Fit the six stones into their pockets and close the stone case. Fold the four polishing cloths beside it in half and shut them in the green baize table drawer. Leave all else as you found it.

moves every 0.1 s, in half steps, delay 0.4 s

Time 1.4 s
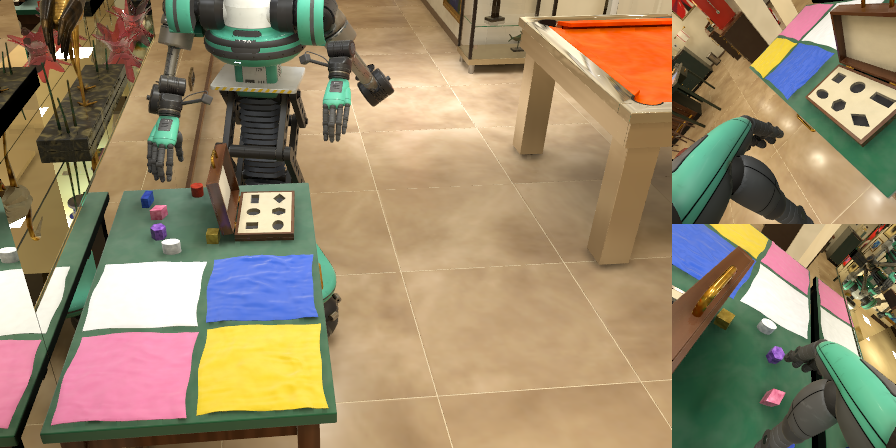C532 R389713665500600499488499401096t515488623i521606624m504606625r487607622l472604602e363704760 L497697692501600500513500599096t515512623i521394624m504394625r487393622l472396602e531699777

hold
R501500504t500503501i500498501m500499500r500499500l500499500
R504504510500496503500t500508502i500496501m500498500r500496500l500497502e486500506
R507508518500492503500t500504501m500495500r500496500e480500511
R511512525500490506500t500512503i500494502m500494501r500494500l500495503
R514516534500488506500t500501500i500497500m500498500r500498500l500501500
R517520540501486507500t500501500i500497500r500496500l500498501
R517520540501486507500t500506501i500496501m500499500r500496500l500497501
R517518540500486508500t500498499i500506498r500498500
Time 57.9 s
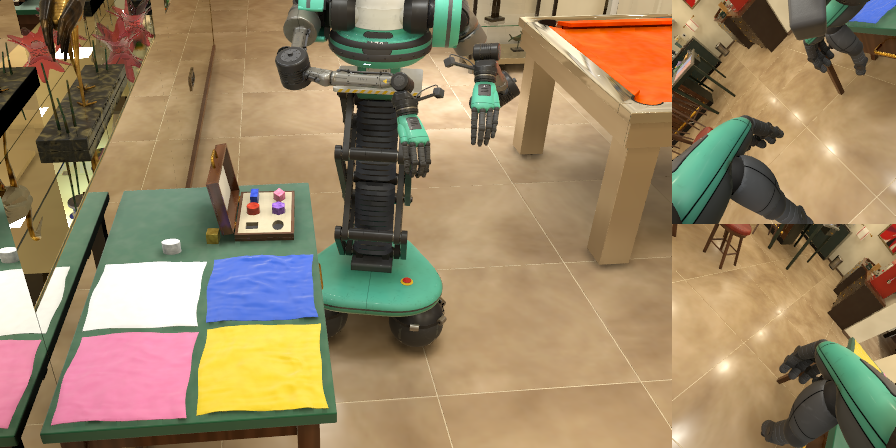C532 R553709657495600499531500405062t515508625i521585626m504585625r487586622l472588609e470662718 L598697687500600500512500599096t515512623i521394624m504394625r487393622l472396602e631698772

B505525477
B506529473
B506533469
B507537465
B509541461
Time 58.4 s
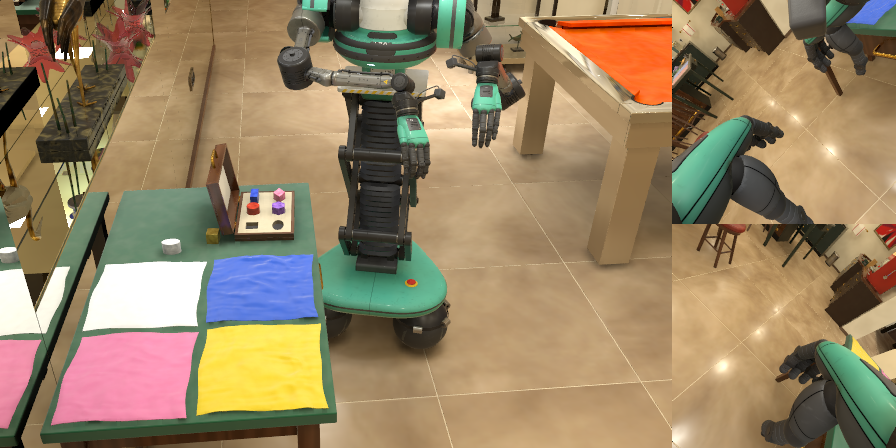C532 R553708655495600499527500404062t515508625i521585626m504585625r487586622l472588609e473662719 L599697683501600500516500599096t515512623i521394624m504394625r487393622l472396602e636698766

B510544458
B511548455
B511551451
B512555448
B513557446
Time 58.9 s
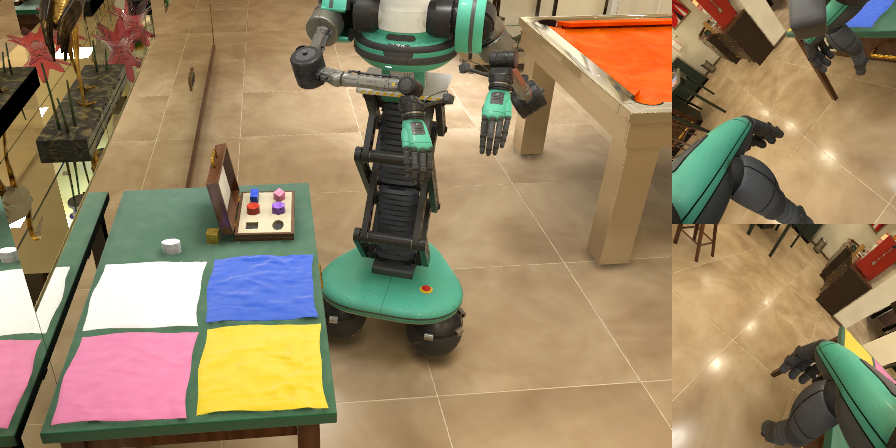C532 R554708647495600499516500401062t515508624i521585626m504585625r487586622l472588609e482662720 L603697670501600500528500596096t515512623i521394624m504394625r487393622l472396602e650698748

B514560444
B514561442
B515563440
B516565438
B516567437
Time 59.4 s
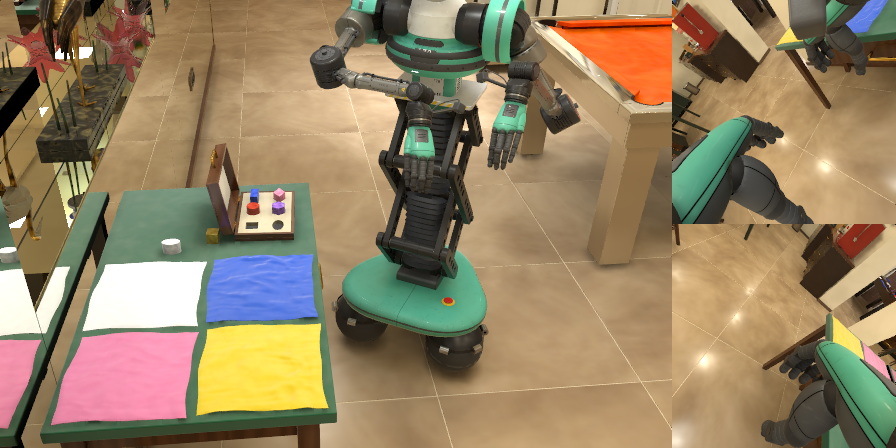C532 R555708634495600500496500400062t515508624i521585626m504585625r487586622l472588609e500662719 L607697646501600500546500589096t515512623i521394624m504394625r487393622l472396602e670698710

B516567436
B516568435
B516568435
B516568435
B516568436
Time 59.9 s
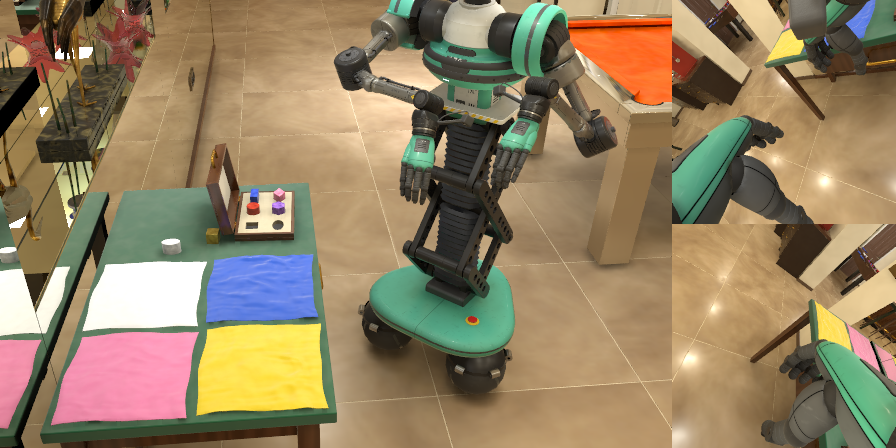C532 R552708619495600501474500403062t515508624i521585626m504585625r487586622l472588609e517662714 L606697620501600500564500577096t515512623i521394624m504394625r487393622l472396602e681698668

B516567436
B515566437
B515565439
B515563440
B515561442
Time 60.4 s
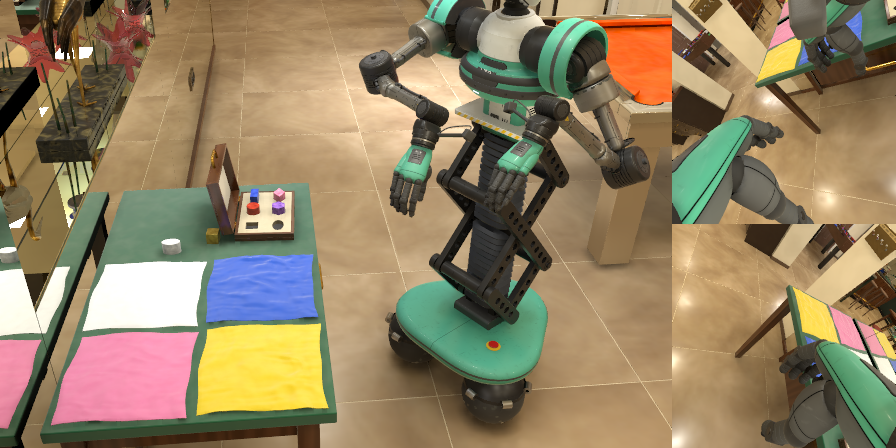C532 R546708606496600502454500411062t515508624i521585626m504585625r487586622l472588609e531662707 L599697595501600500579500561096t515512623i521394624m504394625r487393622l472396602e683698631

B514559444
B512557447
B512554449
B511551452
B510547455
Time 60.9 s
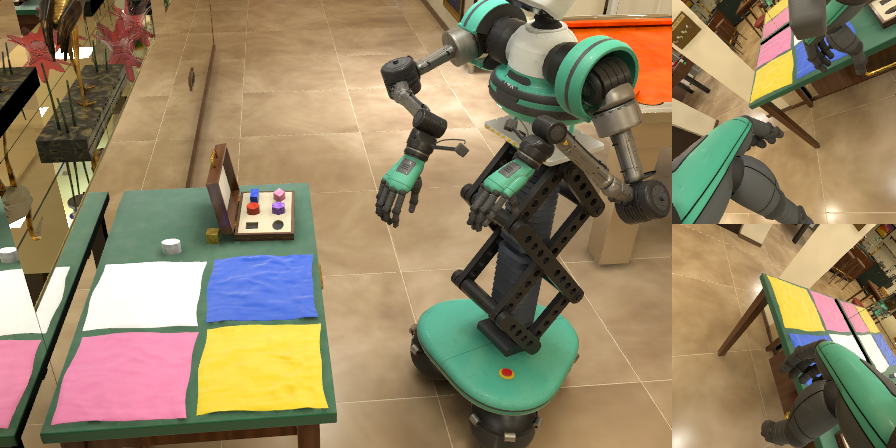C532 R537708593496600503435500424062t515508624i521585626m504585625r487586622l472588609e547662694 L586697570500600500591500541096t515512623i521394624m504394625r487393622l472396602e675698581

R499500501 B509544458
B509540462
B508537466
B507532470
B505528473
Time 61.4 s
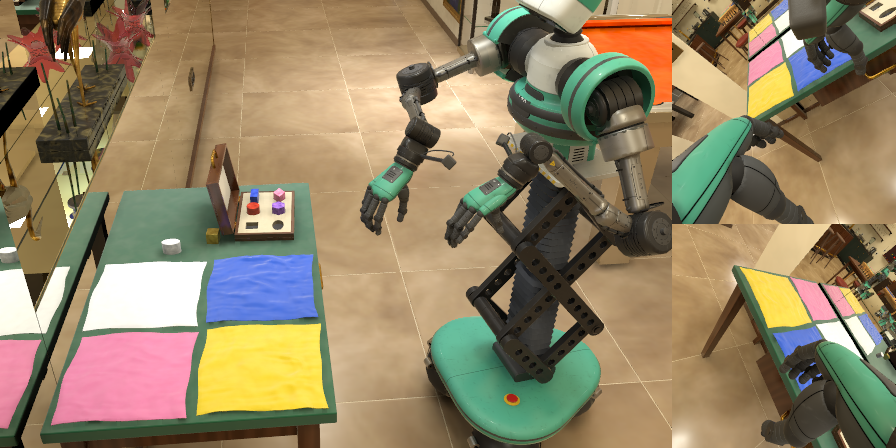C532 R528709585497600504422500437062t515508624i521585626m504585625r487586622l472588609e556662683 L572697553500600500597500524096t515512623i521394624m504394625r487393622l472396602e662698550

B505523477
B504519482
B503515487
B501510491
B501505495
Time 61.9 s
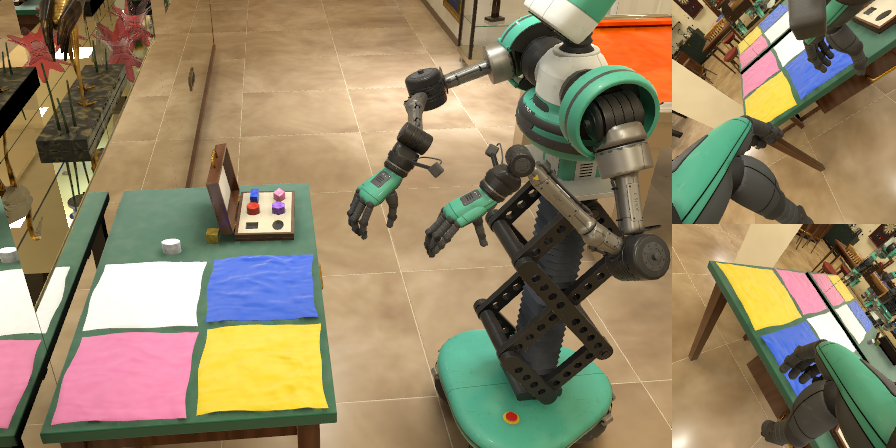C532 R522709580498600504416500445062t515508624i521585626m504585625r487586622l472588609e559662677 L563697545500600500599500514096t515512623i521394624m504394625r487393622l472396602e653698534

hold
hold
hold
hold
hold
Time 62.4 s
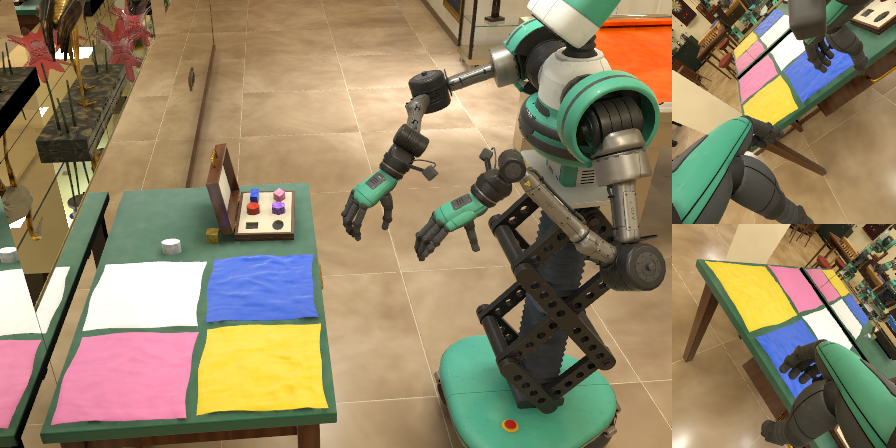C532 R520709579498600505414500449062t515508624i521585626m504585625r487586622l472588609e561662673 L558697542500600500600500509096t515512623i521394624m504394625r487393622l472396602e648698527

R501496513500502500500 L496502504500504500500m500501500r500501500
R503492528 L492502511500510500500t500498501i500502501m500502500r500502500l500501501
R503488554499506499500 L485504521499516501500t500495502i500503501r500502500
R505484569499508499500t500501500r500499500l500499500 L478506528499522501500t500498501i500502501m500502500r500502500
R506482582499510499500t500505500i499498500m500498500 L473510533499526501500t500495501i500504501r500502500l500502501
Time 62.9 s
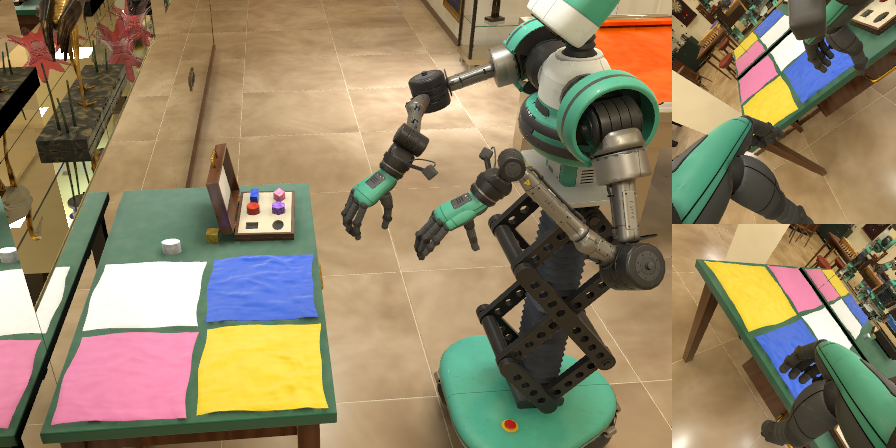C532 R520709579498600504414500449062t515508624i521585626m504585625r487586622l472588609e561662673 L558697542500600499600500509096t515512623i521394624m504394625r487393622l472396602e648698527

R506480588499510499500t500501500i500499500m500499500e508492583 L470510536499530501500t500489503i500507502m500504501r500504500l500503502
R508478592499510499500t500504500i500498500m500498500e512490588 L472510537499530501500t500498500i500501500m500501500l500502501
R508478592499510499500t500499500i500499500m500499500r500499500l500499500e517490585 L472510537497530503500t500494501i500499499m500502500r500504500l500503501
R508480592499510499500e523492582 L472510537497530503500t500504499i500494499r500502500l500499500
R508476592499510499500t500499500r500499500e527488580 L470508536500530503500t500500499i500497498m500504499r500503500l500499500
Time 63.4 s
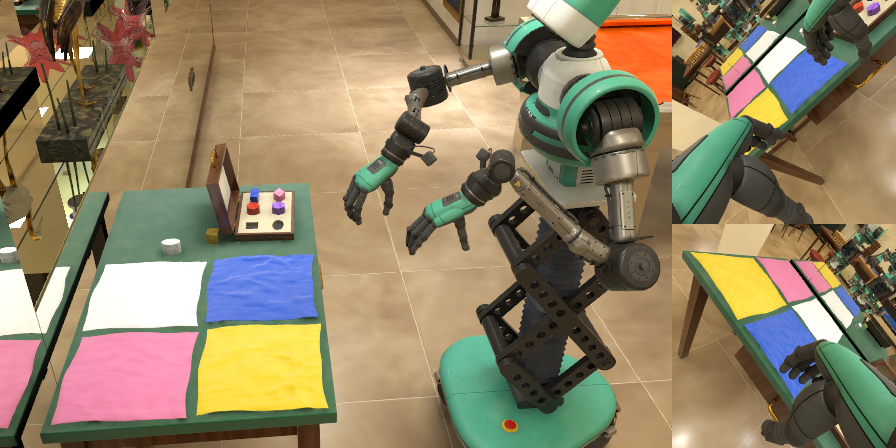C532 R521705595498600503411500455059t515511625i521584626m504584625r487585622l472587609e562663691 L553699548500600498600500491094t515507624i521401626m504396625r488397622l472398604e643697525

R508480592499510499500e532486579 L470510536500530503500m500505500l500502501
R508480592499510499500r500499500l500499500 L470510536499530501500i500503499m500505500r500504500l501502501
R510484592500508497500 L470510536499528501500i500504500m500504500l500504502
R512488593501508499500 L470510536499528501500i500505500m500504500r500504500l500503501
R513492592501506499500t500505500i500498500m500498500 L470510536500530503500t500500499
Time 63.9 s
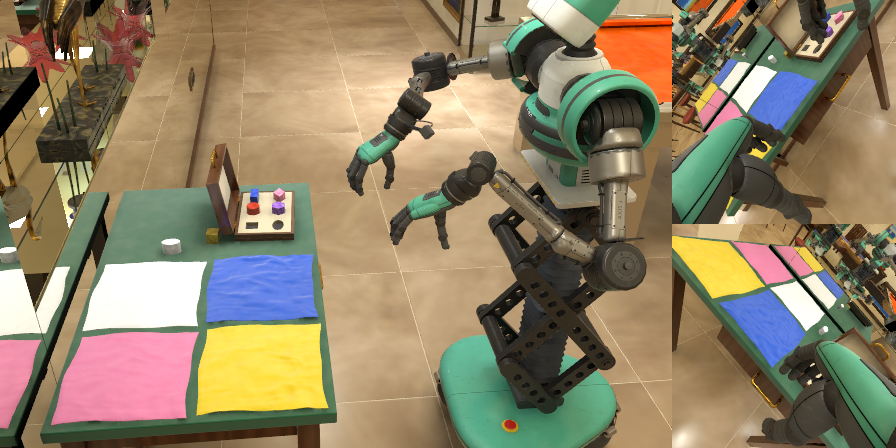C532 R523699619499600501407499463058t515510625i521583626m504583625r487584622l472586609e568660713 L545702557498600497594501465088t515504625i521401626m504401625r488402622l472399604e635696524

R515492590500506500500t500501500i500499500m500499500r500499500 L470510536500530503500t500497500i500504500m500504500r500503500l500503501
R515494590500506500500t500504500i500498500m500498500 L470510536500530503500t500495500
R515492593500506500500t500499500i500499500m500499500l500499500 L470510536497530503500t500490501i500505500m500503500r500504500l500503501
R515494593501506499500 L470508536497530503500t501479500i500511500m500505500r500503500l500502501
R516494592r500499500 L472510537499530501500t500497500i500503500m500504500r500504500l500503501
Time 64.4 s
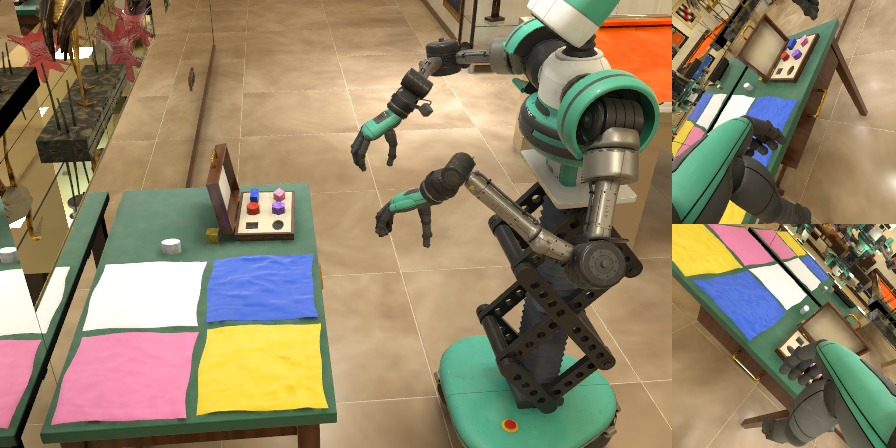C532 R526696642500600500405500470055t515513625i521582626m504582625r487583622l472585609e581656732 L537705567496600497581501441081t515502624i521407625m504407625r488407621l472406607e625695525

R515494590501504499500 L470510536499528501500t500499500i500502500
R516492592500506500500 L470510536499528501500t499505499m500502500r500504500l500503501
R516492592500506500500 L472510534500530503500
R516494592501506499500t500501500r500499500l500499500 L473510535500530503500t500500499i500502500m500503500l500503500
R513494592501506499500 L470510536497530503500t500497500i500502500m500501500r500502500
